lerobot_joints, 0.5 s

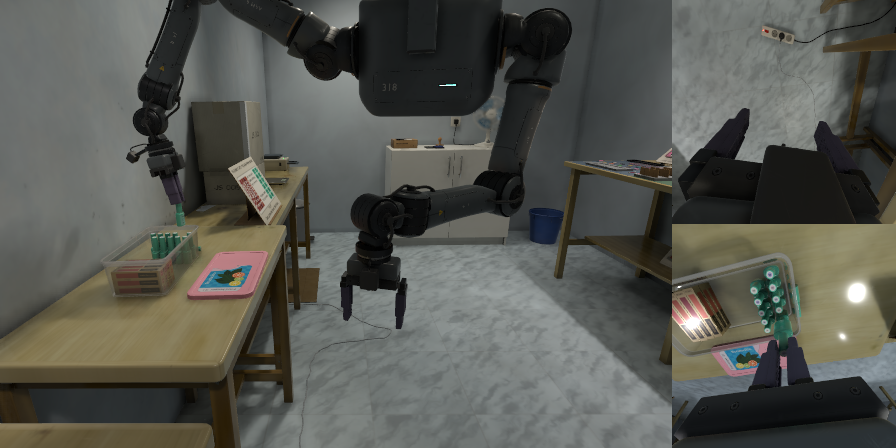R joints -33 132 -51 103 3 32 6, 217 -630 177, -7 17 -98, -94 -33 1, 14. L joints 8 -6 -38 86 -4 -96 42, 391 -38 14, 0 0 -100, 0 -100 0, 94. Torso joints 441. Base. Camera 1043 107 408, -91 -30 -29, -31 95 -1
{"right_j1.pos": -32.7, "right_j2.pos": 131.7, "right_j3.pos": -51.3, "right_j4.pos": 102.5, "right_j5.pos": 2.6, "right_j6.pos": 31.9, "right_j7.pos": 6.1, "right_grip.pos": 15, "left_j1.pos": 7.5, "left_j2.pos": -6.3, "left_j3.pos": -37.6, "left_j4.pos": 86.3, "left_j5.pos": -4.1, "left_j6.pos": -96.1, "left_j7.pos": 42.1, "left_grip.pos": 100, "t1.pos": 440.8, "forward.pos": 0.0, "left.pos": 0.0, "turn_left.pos": 0.0}

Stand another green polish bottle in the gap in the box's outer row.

{"right_j1.pos": -40.9, "right_j2.pos": 125.5, "right_j3.pos": -44.0, "right_j4.pos": 97.8, "right_j5.pos": 1.7, "right_j6.pos": 29.2, "right_j7.pos": 5.8, "right_grip.pos": 14, "left_j1.pos": 7.5, "left_j2.pos": -6.4, "left_j3.pos": -37.5, "left_j4.pos": 86.4, "left_j5.pos": -4.1, "left_j6.pos": -96.2, "left_j7.pos": 42.0, "left_grip.pos": 100, "t1.pos": 440.1, "forward.pos": 0.0, "left.pos": -0.1, "turn_left.pos": 0.0}
